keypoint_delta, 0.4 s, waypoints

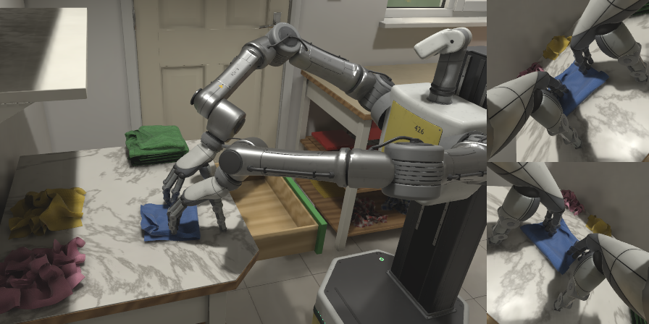R -104 638 939, 0 100 0, -88 1 -48, 99, tips 9 -7 134, 25 109 135, 6 109 135, -12 109 132. L -75 638 828, 0 100 0, 100 0 2, 98, tips 9 6 134, 24 -108 136, 6 -109 136, -11 -109 132. Base. Camera 1457, 2 49 87, 100 -5 0

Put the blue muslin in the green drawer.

R514503527496499501506501501t500500500i500500500m500500500r500499500 L516504527498498503508502499t500500500i500500500m500500500r500500500
